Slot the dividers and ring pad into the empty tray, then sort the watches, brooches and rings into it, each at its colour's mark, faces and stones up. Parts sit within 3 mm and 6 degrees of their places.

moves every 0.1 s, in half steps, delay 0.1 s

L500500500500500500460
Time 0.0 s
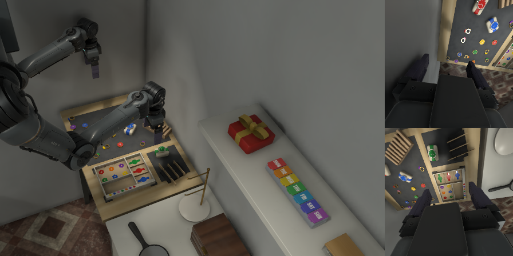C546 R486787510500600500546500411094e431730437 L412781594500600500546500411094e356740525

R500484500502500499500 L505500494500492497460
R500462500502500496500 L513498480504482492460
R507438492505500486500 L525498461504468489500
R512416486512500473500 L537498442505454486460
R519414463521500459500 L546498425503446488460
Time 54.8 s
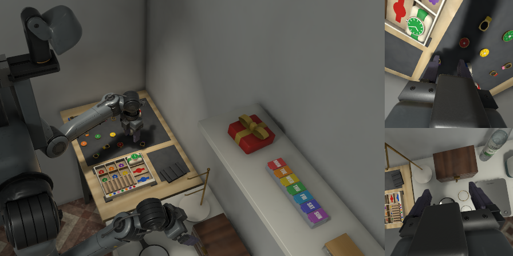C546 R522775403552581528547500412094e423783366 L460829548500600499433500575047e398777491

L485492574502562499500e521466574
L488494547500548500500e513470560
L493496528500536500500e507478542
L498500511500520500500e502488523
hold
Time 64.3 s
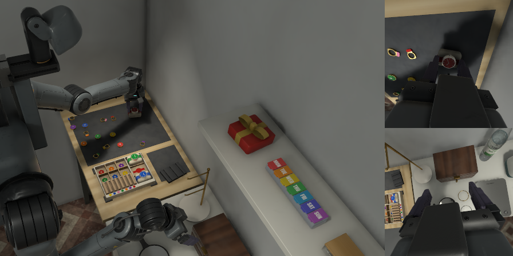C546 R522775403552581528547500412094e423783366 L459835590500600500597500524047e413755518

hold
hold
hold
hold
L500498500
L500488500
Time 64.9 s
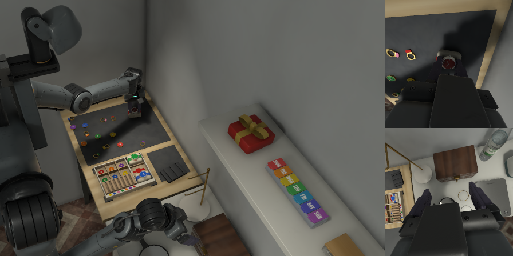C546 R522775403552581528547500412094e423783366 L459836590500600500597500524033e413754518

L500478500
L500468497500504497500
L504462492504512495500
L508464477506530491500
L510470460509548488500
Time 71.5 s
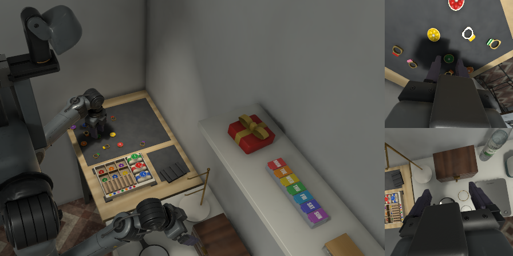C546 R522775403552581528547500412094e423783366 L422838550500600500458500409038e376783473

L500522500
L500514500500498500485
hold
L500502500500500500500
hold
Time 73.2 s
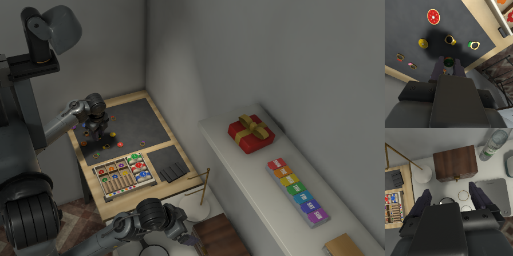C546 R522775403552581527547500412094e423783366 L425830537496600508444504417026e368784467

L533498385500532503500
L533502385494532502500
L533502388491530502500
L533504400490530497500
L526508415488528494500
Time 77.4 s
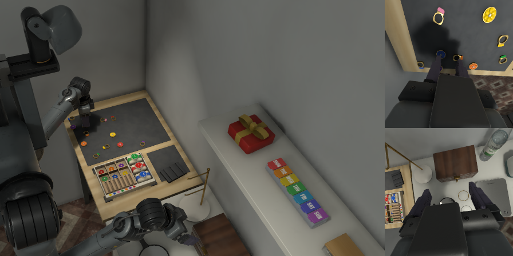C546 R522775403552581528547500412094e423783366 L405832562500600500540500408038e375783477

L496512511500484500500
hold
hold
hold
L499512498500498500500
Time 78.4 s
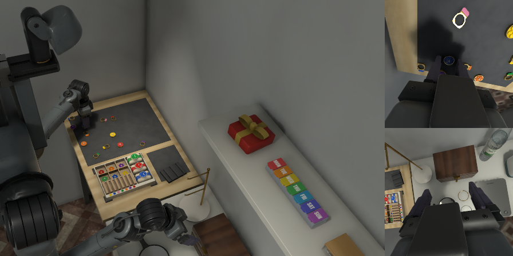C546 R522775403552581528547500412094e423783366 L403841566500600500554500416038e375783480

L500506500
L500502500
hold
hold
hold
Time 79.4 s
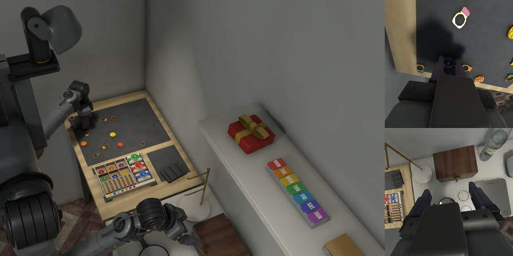C546 R522775403552581528547500412094e423783366 L403840566500600500554500416026e375783480

L522462466500528500500
L537470442500544500500
L551480419500554500500
L560488407500558500500
L564492402498558501500
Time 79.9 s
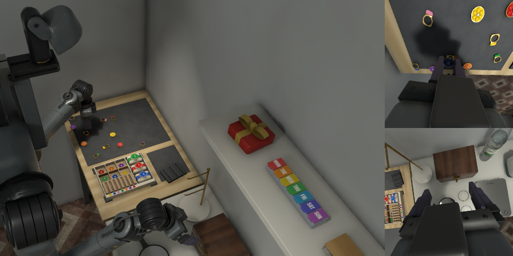C546 R522775403552581527547500412094e423783365 L411831554500600500525500403026e374784471

L565494401498558501500
L565498401499558498500
L565500401499558498500
L565500401499558498500
L565500401499558498500
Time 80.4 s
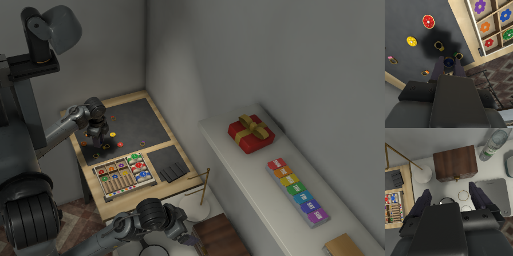C546 R522775403552581527547500412094e423783365 L429830526500600500470500405026e369783460

L564502402500560500500
L560504407498562501500
L549506425497558500500
L539506445499550498500
L523510465500538500500
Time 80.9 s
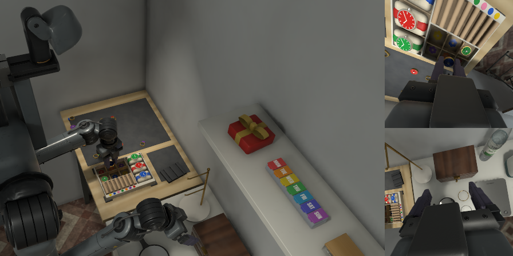C546 R522775403552581527547500412094e423783365 L446830499500600500421500439026e368783458

L511512482500526500500
L505508494500514500500
hold
hold
hold
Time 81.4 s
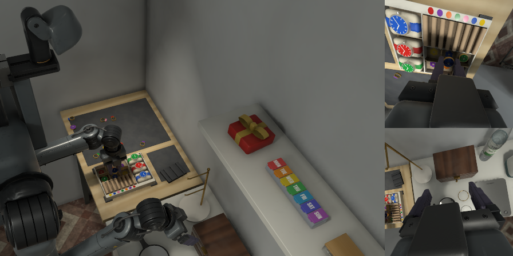C546 R522775403552581528547500412094e423783366 L449832496500600500411500454026e368783460

L500514500
L500524500
L498524501
L498518501
L500512500
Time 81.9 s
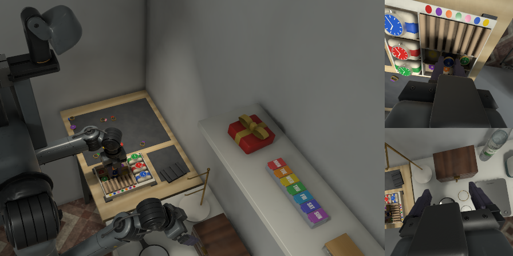C546 R522775403552581528547500412094e423783366 L448837496500600500411500454026e367783461

L500506500500500500510
L500502500500500500503
hold
hold
hold
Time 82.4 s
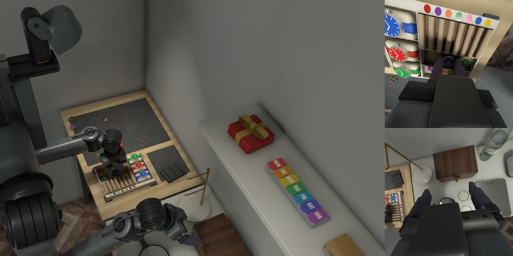C546 R522775403552581528547500412094e423783366 L449838496500600500411500454029e367783462

hold
hold
L500490500
L500478503
L496472515500494500500
L494472535500488500509
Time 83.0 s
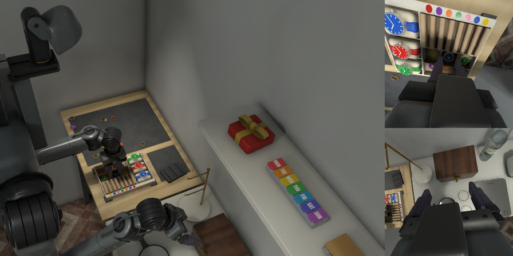C546 R522775403552581528547500412094e423783366 L448834497500600500412500452029e368783460

L488478567500482500500
L483486593500476500500
L478494614500472500500
L477498625500470500500
L476498631500468500500
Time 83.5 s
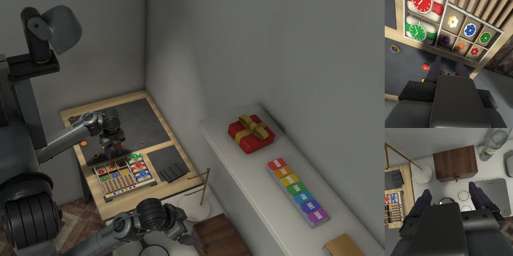C546 R522775403552581528547500412094e423783366 L444831519500600500423500436038e375783462

L475500629500470500500
L478504617503470500500
L482506599503472500500
L486512571501476502500
L491518544500482500500
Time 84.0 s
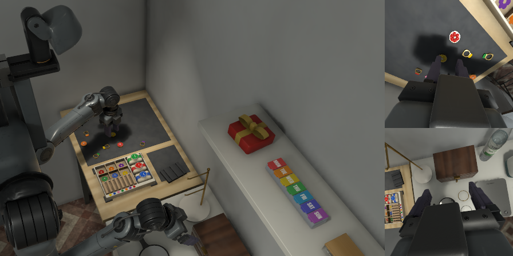C546 R522775403552581528547500412094e423783366 L438832550500600499444500417038e384782478

L496514521502490499500
L499506506
hold
hold
L500514500500498500500
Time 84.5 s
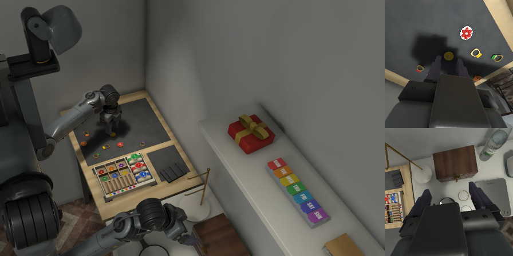C546 R522775403552581528547500412094e423783366 L437834554500600500450500414038e384782482

L502526499
L502532499
L500530500
L500522500
L500514500500500500485
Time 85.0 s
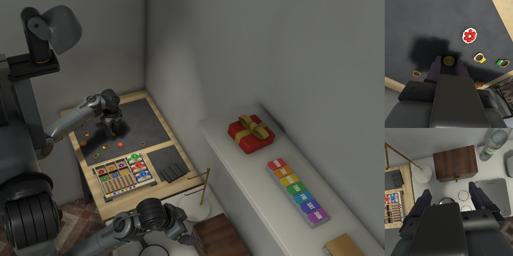C546 R522775403552581528547500412094e423783366 L437841554500600500450500413038e383782484

hold
L500502500
hold
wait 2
L500498500
L500490500
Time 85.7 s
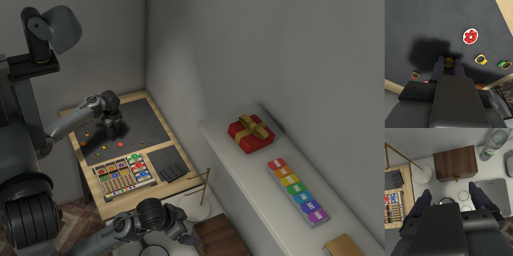C546 R522775403552581528547500412094e423783366 L438842554500600500450500413026e382782484

L502478499
L502462493500502500500
L507454482500506500500
L519458453500516500500
L533468420500526500500
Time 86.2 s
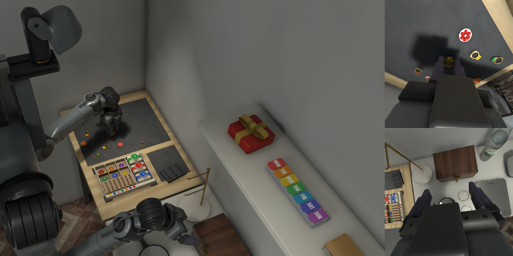C546 R522775403552581528547500412094e423783366 L438835552500600500449500414026e384782481

L542482393498530501500
L545490381498530501500
L547496377500532500500
L547498379500532500500
L544502392500530500500
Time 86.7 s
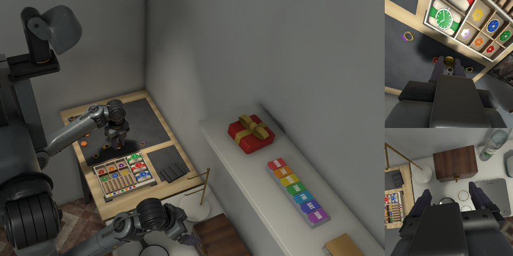C546 R522775403552581527547500412094e423783365 L451830521500600500425500434026e379783467

L539504408500530500500
L528510431497526500500
L518514454497520500500
L509510476500512500500
hold
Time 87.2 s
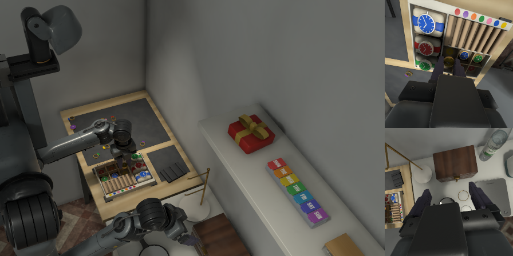C546 R522775403552581527547500412094e423783365 L458831502500600500412500452026e378783465

hold
hold
L500512503
L498524504
L498524504
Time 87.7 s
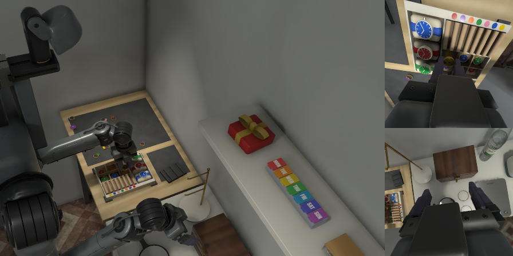C546 R522775403552581527547500412094e423783366 L458833501500600500411500454026e378783465

L498518501
L500510500
L500506500500500500503
L500504500
hold
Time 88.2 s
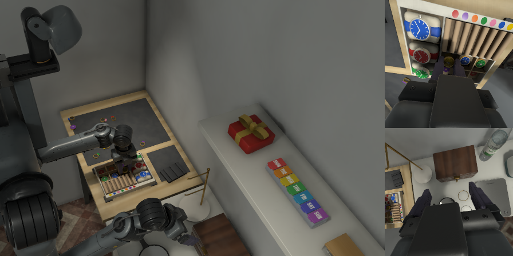C546 R522775403552581528547500412094e423783366 L458837501500600500411500454026e377784467

hold
hold
hold
L500500500500500500471
hold
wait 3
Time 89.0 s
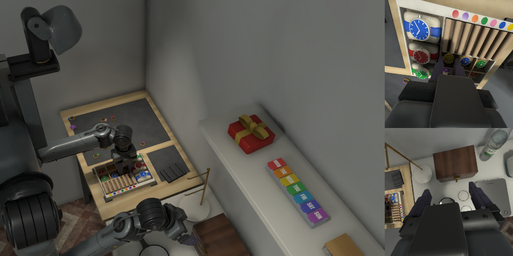C546 R522775403552581528547500412094e423783366 L458837501500600500411500454019e377784467

hold
L500502500
L500506500
L500510500
L500512500
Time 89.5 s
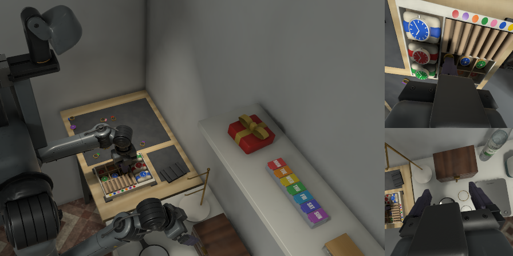C546 R522775403552581528547500412094e423783366 L458838501500600500411500454000e376784468

L500510500
L500508500
hold
L502504499
L503504498
L502504496
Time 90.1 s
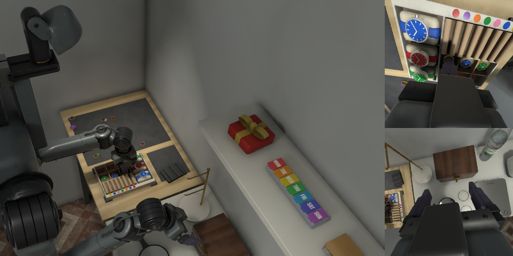C546 R522775403552581528547500412094e423783366 L458840501500600500411500454000e376784469

L502504496
hold
L500500497
L500496497
L500488497499500498530
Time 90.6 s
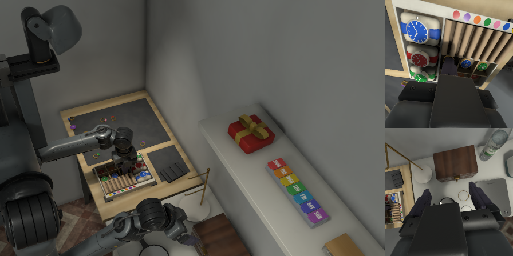C546 R522775403552581528547500412094e423783366 L459840501500600500411500454000e376784469

L500484500
L500486500500500500500
hold
hold
hold
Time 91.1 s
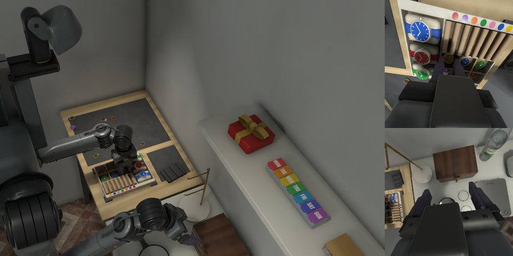C546 R522775403552581528547500412094e423783366 L459837501500600500411500454030e377783467

hold
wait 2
L497490502
L496480508500498500500
L495474516500490500500
L493474530500480500508
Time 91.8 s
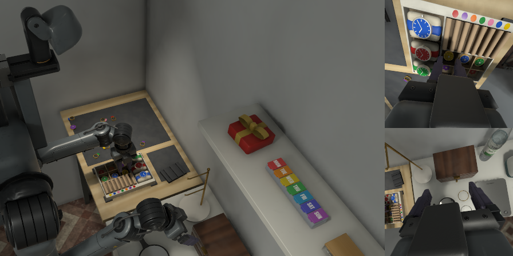C546 R522775403552581528547500412094e423783366 L458834502500600500412500452030e377783466

L486480558500468500500
L478488584500458500500
L473496603500450500500
L470500610500446500500
L474502602501448502500
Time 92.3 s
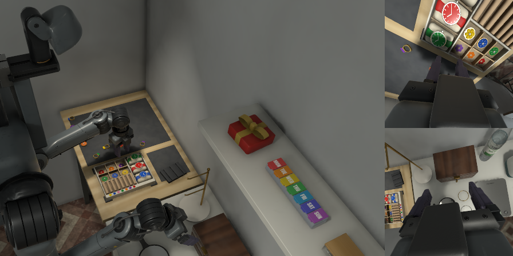C546 R522775403552581528547500412094e423783366 L453831523500600500436500423038e381783468

L478506587501452502500
L483514558500462500500
L491520532502474499500
L497516512503486500500
hold
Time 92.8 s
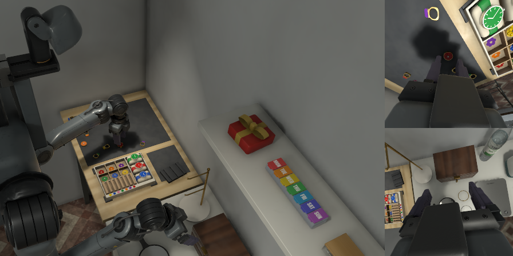C546 R522775403552581528547500412094e423783366 L448834540500600500467500406038e383782477

L500500500500500500500
hold
hold
L500512500
L500526500
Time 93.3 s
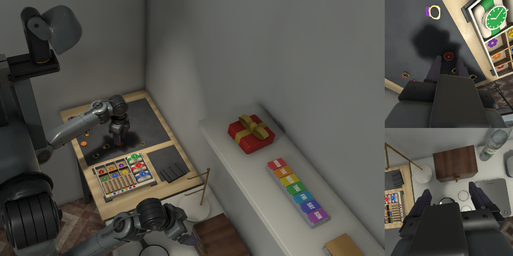C546 R522775403552581528547500412094e423783366 L448835540500600500468500405038e383782478

L500532500
L500532500
L500522500
L500514500500500500485
hold
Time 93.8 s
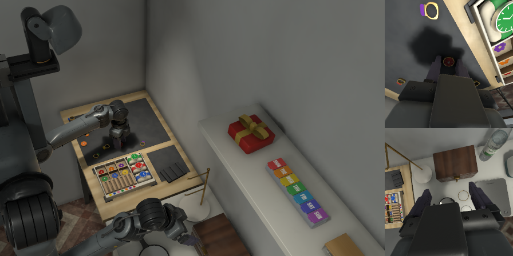C546 R522775403552581528547500412094e423783366 L448842540500600500468500405038e382782479

L500502500
hold
hold
hold
L500498500
L500490500
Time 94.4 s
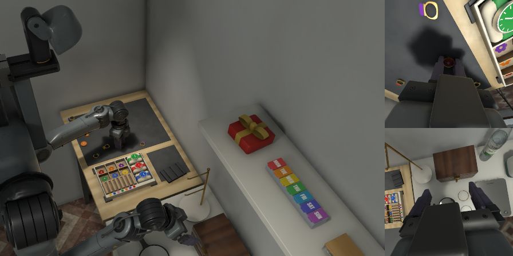C546 R522775403552581528547500412094e423783366 L448842540500600500467500405026e382782479

L500478500
L500466497500502500500
L498460491500506500500
L489460468500518500500
L478466444500530500500
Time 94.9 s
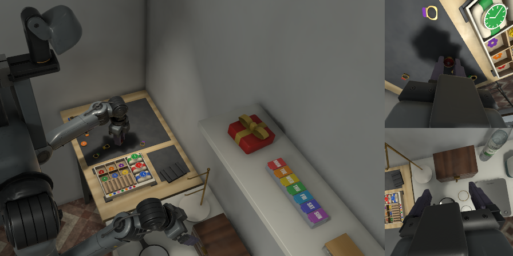C546 R522775403552581528547500412094e423783366 L447833537500600500461500408026e382783475

L469478418500540500500
L463488405498546501500
L463494401498548501500
L465498404500548500500
L468502414500544500500
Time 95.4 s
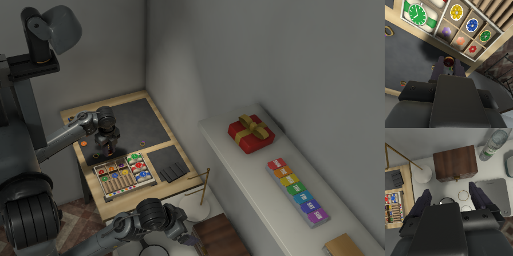C546 R522775403552581528547500412094e423783366 L439830515500600500430500429026e372783460

L473506430498540501500e452490463
L484510452498532501500
L492512473500522500500
L497508490499512498500
hold
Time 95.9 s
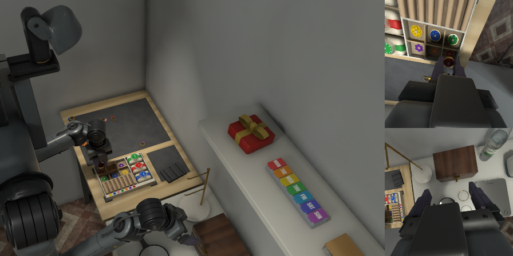C546 R522775403552581528547500412094e423783366 L433832500500600500412500453026e360781452

hold
L500500500
L500502500
L500514500
L498524501
L498522501
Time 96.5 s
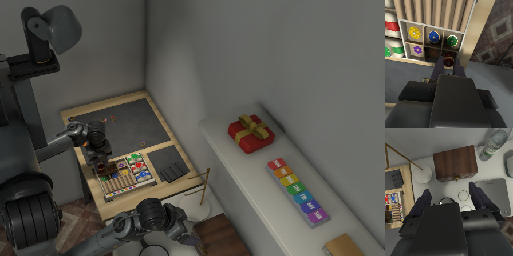C546 R522775403552581528547500412094e423783366 L433834500500600500412500453026e360781452

L500516500
L500510500
L500506500500500500503
L500504500
hold
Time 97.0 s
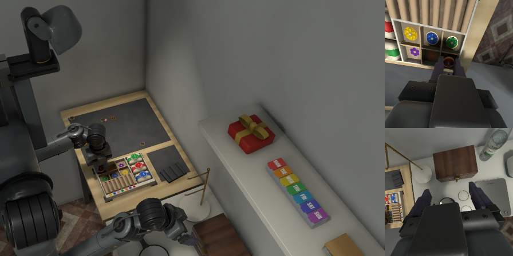C546 R522775403552581528547500412094e423783366 L433837500500600500411500454026e358781454

hold
hold
hold
hold
L500490500
L498478501500498500500
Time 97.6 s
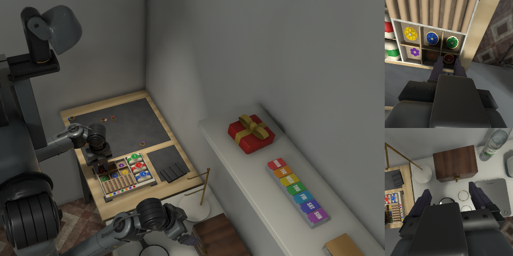C546 R522775403552581528547500412094e423783366 L433837500500600500411500454029e358781454

L496474508500490500500
L489476516500480500509
L480482530500466500500
L468490544501454502500
L457494560501444502500
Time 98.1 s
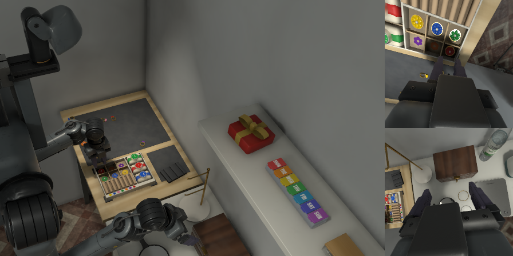C546 R522775403552581528547500412094e423783366 L431832504500600500420500440029e360781450

L450496573500436500500
L445498579500430500500
L446500578500430500500
L448500577500432500500
L453502571501434502500
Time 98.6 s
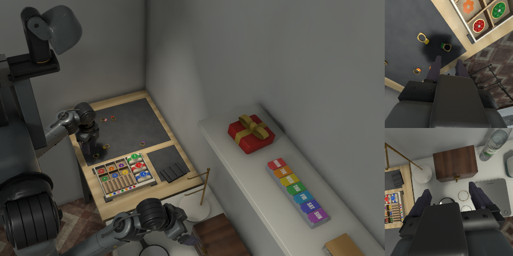C546 R522775403552581528547500412094e423783366 L417831523500600499468500405038e365781451

L462506556501442502500
L471510542501452502500
L484514525500464500500
L492516513502474499500
L496510505501486502500
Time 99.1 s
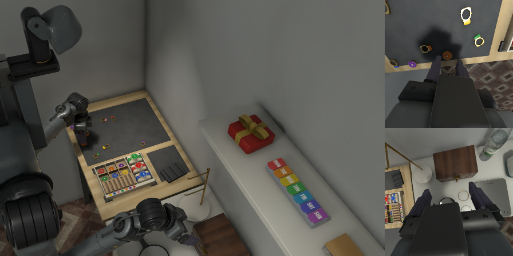C546 R522775403552581528547500412094e423783366 L408833537500600499521499402038e367783457

L497504500501496502500
L500500500
hold
L502502499
L500514500
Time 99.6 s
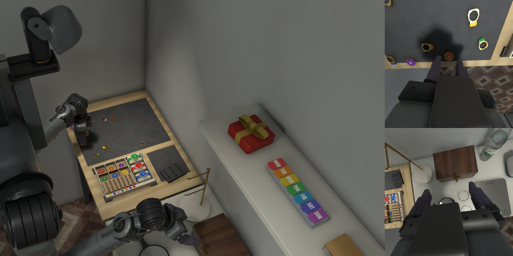C546 R522775403552581528547500412094e423783366 L408834538500600500525500403038e366783457

L500526500
L500530500
L500530500
L500522500
L500514500500500500485
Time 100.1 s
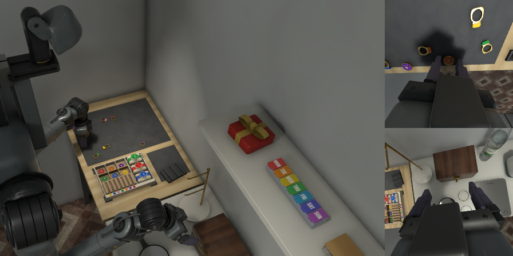C546 R522775403552581528547500412094e423783366 L408841538500600500525500403038e366783457

L500506500
hold
hold
hold
L500490500
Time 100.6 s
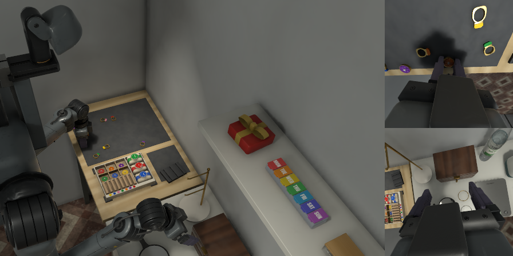C546 R522775403552581528547500412094e423783366 L408842537500600500525500403026e366783457

L500478500
L503464498500504500500
L508458491500512500500
L524460479500528500500
L541468464500546500500
